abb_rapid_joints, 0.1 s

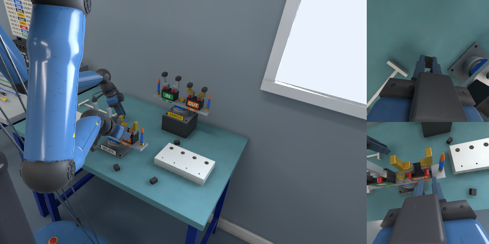R joints -30 -41 124 -30 -45 44, 324 -166 148, 71 0 -70, 1 -100 0, 23. L joints -17 12 75 15 -71 -44, 532 19 75, 20 -31 -93, -85 -53 -1, 18. Torso joints 837. Base. Camera -327 -715 779, 77 34 -55, 46 -88 10
T_ROB_R: MoveAbsJ [-30.1,-41.4,123.7,-30.1,-44.9,44.0], vmax, fine, tool0;
T_ROB_R: g_MoveTo 23.5;
T_ROB_L: MoveAbsJ [-17.4,11.9,75.4,14.6,-70.9,-43.6], vmax, fine, tool0;
T_ROB_L: g_MoveTo 18.3;
Set_torso [837.3];
Set_base [0.0,0.0,0.0];

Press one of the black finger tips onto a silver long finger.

T_ROB_R: MoveAbsJ [-29.9,-41.4,123.6,-29.9,-44.9,43.8], vmax, fine, tool0;
T_ROB_L: MoveAbsJ [-19.1,7.2,87.4,11.1,-75.8,-31.9], vmax, fine, tool0;
T_ROB_L: g_MoveTo 1.5;
Set_base [0.0,-0.1,0.0];
